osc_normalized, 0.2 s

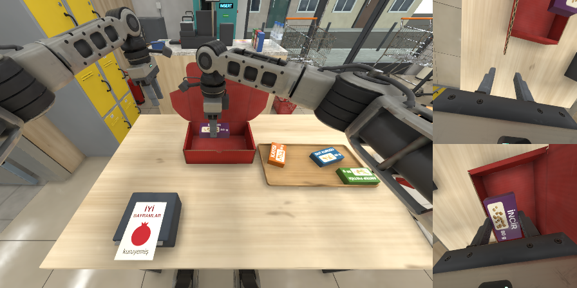R 504 8 132, 0 0 -100, 100 -1 0, 56. L 602 210 185, 0 -13 -99, -100 1 0, 40. Base. Head 0 45. Camera 122 0 437, 71 0 -71, 0 -100 0

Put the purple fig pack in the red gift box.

[0.053, 0.174, -0.002, -0.007, -0.002, 0.010, 0.08, 0.000, 0.000, 0.000, 0.000, 0.000, 0.000, 0.27, 0.000, 0.000, 0.000, 0.000, 0.000]
